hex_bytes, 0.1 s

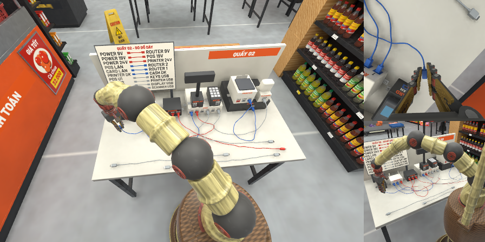R -392 856 557, 0 100 1, -73 1 -69, 14. Base. Camera 1733, 0 82 58, 100 -1 0

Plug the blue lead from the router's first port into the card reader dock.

7CD7D38058087F9958FFF800800800
